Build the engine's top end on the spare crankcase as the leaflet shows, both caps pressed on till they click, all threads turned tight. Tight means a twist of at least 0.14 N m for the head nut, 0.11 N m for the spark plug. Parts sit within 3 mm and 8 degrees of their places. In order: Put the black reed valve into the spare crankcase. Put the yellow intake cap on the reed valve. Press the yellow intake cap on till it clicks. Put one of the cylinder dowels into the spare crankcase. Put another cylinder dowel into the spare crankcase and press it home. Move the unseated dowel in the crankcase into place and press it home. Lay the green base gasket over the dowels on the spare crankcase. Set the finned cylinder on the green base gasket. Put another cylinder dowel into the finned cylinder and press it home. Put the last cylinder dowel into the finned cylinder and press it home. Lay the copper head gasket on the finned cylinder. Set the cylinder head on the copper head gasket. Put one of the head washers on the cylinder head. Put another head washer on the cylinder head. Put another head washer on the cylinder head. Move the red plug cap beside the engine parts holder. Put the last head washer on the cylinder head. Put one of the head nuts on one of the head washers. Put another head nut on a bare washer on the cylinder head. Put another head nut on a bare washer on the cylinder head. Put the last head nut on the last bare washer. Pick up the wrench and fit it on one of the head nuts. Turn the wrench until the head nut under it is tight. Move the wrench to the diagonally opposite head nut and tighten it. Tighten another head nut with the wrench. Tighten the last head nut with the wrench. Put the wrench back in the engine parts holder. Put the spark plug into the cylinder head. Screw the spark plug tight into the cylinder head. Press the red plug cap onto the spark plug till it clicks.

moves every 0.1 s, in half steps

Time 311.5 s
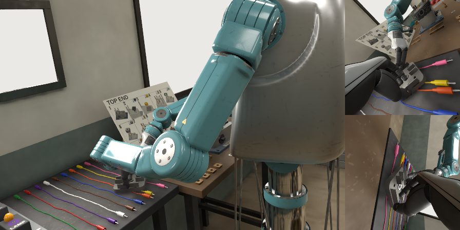C515 R450613500430571499501500400011t515528625i515565625m506544575e546552539 L450613476500597522501522403022t515472624i521435625m504435625e496559392

R498514499 L500516500
hold
hold
Rt500504500i500498500 Lt500498500i500501500m500503500
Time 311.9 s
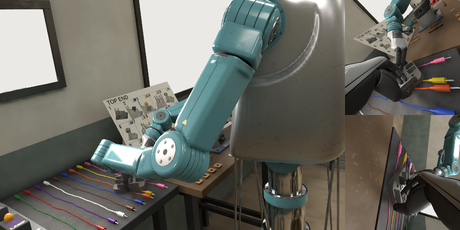C515 R450615500429571499501500400011t515528625i515565625m506544575e546553537 L450615476500597522501522403022t515472624i521435625m504435625e497560392

Rt500506500i500495500 Lt500496500i500503500m500505500
Rt500506500 Lt500496500
Rt500505500i500495500 Lt500496500i500503500m500505500
Rt500505500i500495500 Lt500497500i500503500m500505500
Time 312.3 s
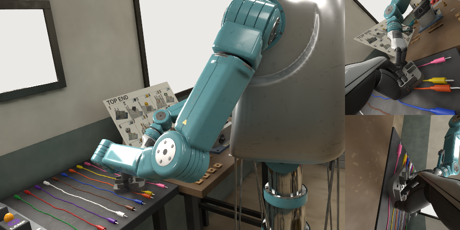C515 R450615500429571499501500400003t515534625i516560625m506544575e546553537 L450615476500597522501522403014t515468624i521438625m504440625e497560392

Rt500505500i500495500 Lt500497500i500503500m500505500
Rt500505500i501495500 Lt500497500i500504500m500505500
Rt500505500i501494500 Lt500497500i500504500m500505500
Rt500502499i500497499 Lt500496500i501504500m500505500
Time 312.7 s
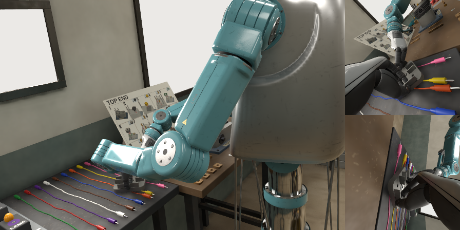C515 R450615500429571499500500400000t515539625i516554626m506544575e546553537 L450615476500597522501522403004t516464624i521443625m504447626e497560392

Rt501507497i501494497m500500499 Li501504500
Rt502515494i503486493m500500497 Li500504500m500501499
Rt503522490i504480489 Lt500501500i500504500m500500499
Rt502521491i503481491m500500497 Lt500499500i500501500m500502499
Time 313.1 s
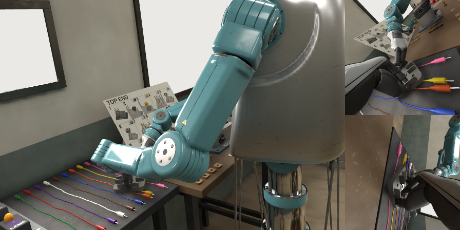C515 R450615500429571499500500400000t516541624i517552625m506544572e546553537 L450615476500597522501522403001t516464624i521447625m504447625e497560392

Rm500500497 Lt500491497i499504498m500505498
Ri503481491m500500497 Lt501482494i499508496m501507497
Rm500500497 Lt502478491i499511494m501508496
Lm501508496
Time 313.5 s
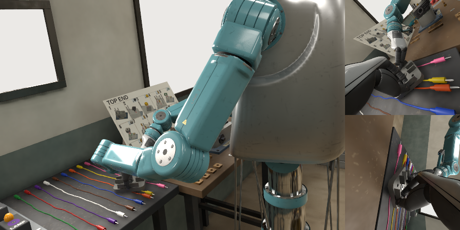C515 R450615500429571499500500400000t515541624i517552625m506544568e546553537 L450615476500598522501522402000t515461624i521449624m505448625e497560392

Rm500500497 Lm500509496
hold
Rm500500497
hold
Rm500501497
hold
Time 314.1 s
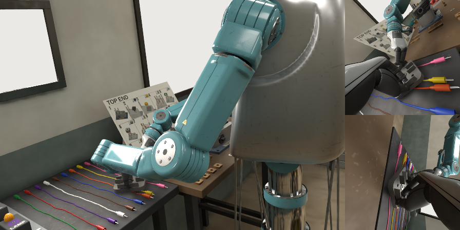C515 R450615500429571499500500400000t515541624i517552625m506545564e546553537 L450615476500598522501522402000t515461624i521449624m504449626e497560392

R501498498 L500498500
R501492498 L500492500
R501486498 L500486500
R500482500 L499480502
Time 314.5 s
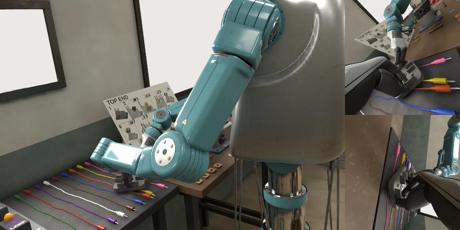C515 R450613500429571499500500400000t515541624i517552625m506545563e546552538 L450614475500598522501522402000t515461624i521449624m504449626e497560392

R500480500 L499478502
R501486498 L499484502
R503494499
hold
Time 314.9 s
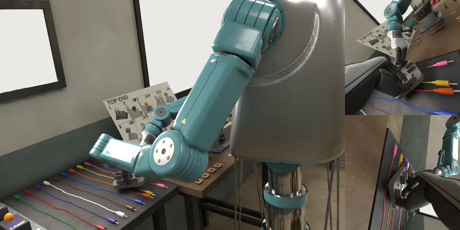C515 R450611500429571500500500400000t515541624i517552625m506545563e547552540 L450611476500598522501522402000t515461624i521449624m504449626e496559391

hold
hold
R509484509500502500500 L509484510500504500500
R521470518500506500500 L517468521500506500500
R532460527500508500500e533488565 L525458528502508501500
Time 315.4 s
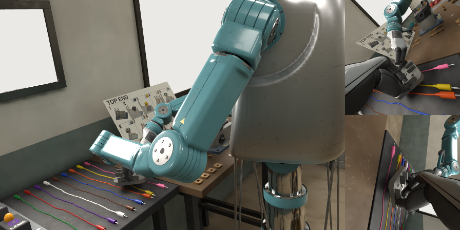C515 R452608502430571501498500400000t515541624i517552625m506545563e549552545 L452608477500598522499522402000t515461624i521449624m504449626e495559391

R539456530499510502500 L530456535502510501500i499509497m501509495
R547452538499510502500 L536452542500512500500
R555452544500512500500 L543450547500512500500
R560452548500514500500 L547450552500514500500
